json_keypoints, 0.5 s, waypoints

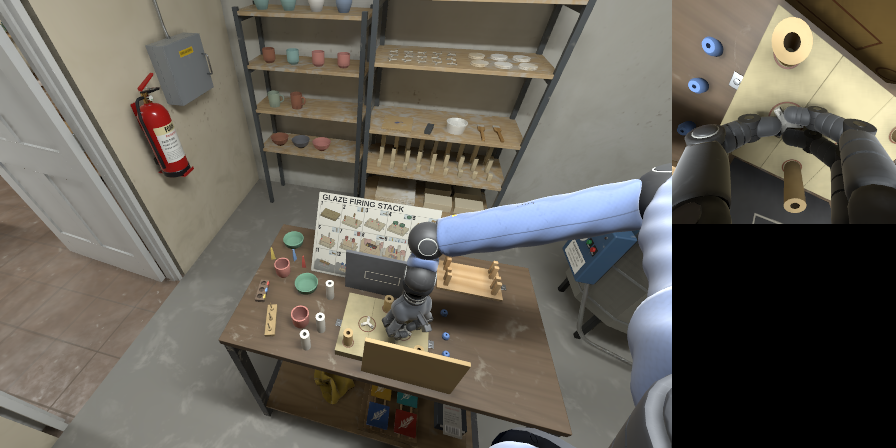R 510 -339 50, -2 -1 -100, 0 100 -1, 1, tips 0 -15 159, 15 9 160, -15 9 160. Base. Camera 136 -29 905, 71 -18 -68, -25 -97 0
{"arm": {"points": [512.5, -337.6, 169.7, 510.4, -349.5, 49.8, 510.4, -328.4, 49.6], "thumb": [0.0, -14.6, 158.9], "index": [15.2, 8.9, 160.3], "middle": [-15.2, 8.9, 159.9]}, "base": [0.0, 0.0, 0.000]}

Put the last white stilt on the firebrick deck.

{"arm": {"points": [511.4, -332.5, 160.3, 512.6, -344.6, 40.5, 512.7, -324.6, 40.2], "thumb": [0.0, -10.0, 156.7], "index": [15.2, 3.5, 157.2], "middle": [-15.2, 6.0, 157.9]}}
